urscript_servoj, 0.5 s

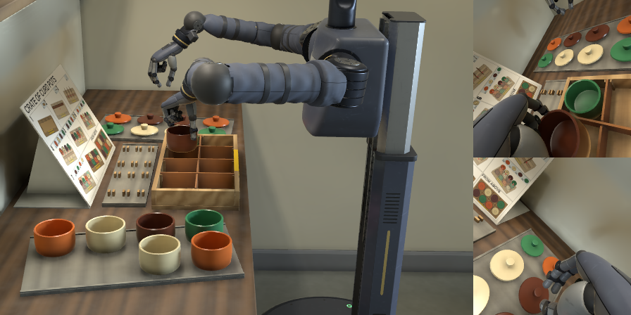R joints 54 73 -45 100 75 -65 12, 558 -407 153, 1 1 -100, 98 19 1, 15, tips 15 32 125, 24 61 125, 6 62 125, -10 40 66, -21 39 60. L joints 96 27 -101 115 62 -55 55, 470 -28 118, 0 0 -100, -71 70 0, 55, tips 16 0 125, 14 -94 126, 7 -45 62, -10 -43 56, -22 -42 51. Torso joints 657. Base. Camera 327 1789 762, -1 -93 -37, -100 0 2
servoj([0.9478, 1.2786, -0.7816, 1.7404, 1.3115, -1.1369, 0.2012]) # right
rq_move(216) # right
set_thumb([0.015, 0.032, 0.125]) # right
set_index([0.024, 0.061, 0.125]) # right
set_middle([0.006, 0.062, 0.125]) # right
set_ring([-0.010, 0.040, 0.066]) # right
set_little([-0.021, 0.039, 0.060]) # right
servoj([1.6812, 0.4763, -1.7664, 2.0130, 1.0746, -0.9658, 0.9539]) # left
rq_move(109) # left
set_thumb([0.016, 0.000, 0.125]) # left
set_index([0.014, -0.094, 0.126]) # left
set_middle([0.007, -0.045, 0.062]) # left
set_ring([-0.010, -0.043, 0.056]) # left
set_little([-0.022, -0.042, 0.051]) # left
set_torso([0.657])
set_base([0.000, 0.000, 0.0000])

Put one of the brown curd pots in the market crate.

rq_move(215) # right
set_thumb([0.015, 0.031, 0.125]) # right
set_little([-0.021, 0.040, 0.060]) # right
servoj([1.6707, 0.4748, -1.7938, 2.0099, 1.0438, -0.9422, 0.9687]) # left
rq_move(150) # left
set_thumb([0.017, -0.020, 0.126]) # left
set_index([0.016, -0.073, 0.126]) # left
set_middle([0.007, -0.044, 0.063]) # left
